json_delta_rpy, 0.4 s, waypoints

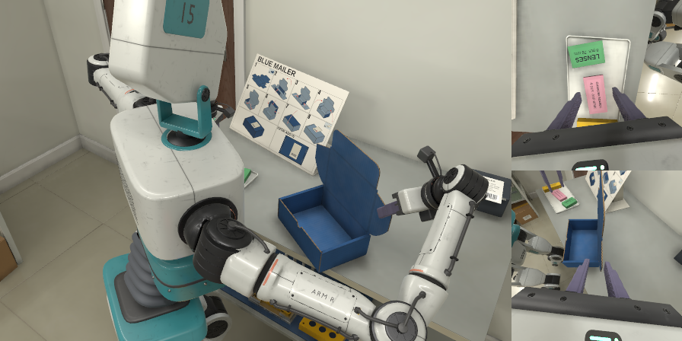R 498 -174 221, 2 62 -78, 99 -13 -8, 36. L 247 399 75, 0 -1 -100, -74 -68 1, 76. Base. Camera -132 -753 951, 34 72 -61, 91 -42 1

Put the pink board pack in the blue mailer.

{"right": {"position": {"x": 9.4, "y": 4.5, "z": 2.8}, "rotation": {"roll": 2.8, "pitch": -5.7, "yaw": 6.7}}, "left": {"position": {"x": -12.0, "y": 17.4, "z": -15.1}, "rotation": {"roll": 0.3, "pitch": 0.2, "yaw": 0.2}}}
